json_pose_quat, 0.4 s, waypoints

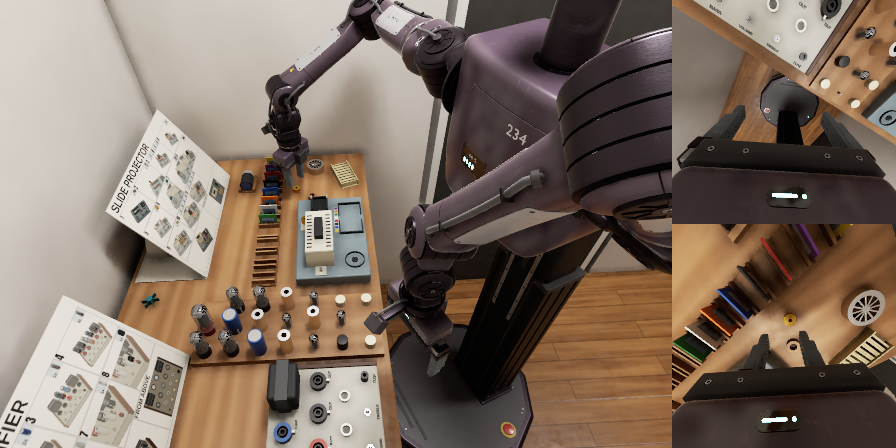R 310 -563 71, -1 0 -100, -83 -56 0, 43. L 305 97 197, 0 0 -100, 8 -100 0, 110. Base. Camera 540 369 864, -24 -64 -73, -92 40 -4
{"right": {"position": [0.310, -0.563, 0.071], "rotation": [0.000, 0.882, -0.471, -0.003], "gripper": 0.043}, "left": {"position": [0.305, 0.097, 0.197], "rotation": [0.001, -0.999, -0.040, 0.001], "gripper": 0.110}, "base": [0.000, 0.000, 0.000]}

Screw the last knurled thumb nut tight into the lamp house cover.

{"right": {"position": [0.307, -0.580, 0.041], "rotation": [0.002, 0.903, -0.430, -0.001]}}
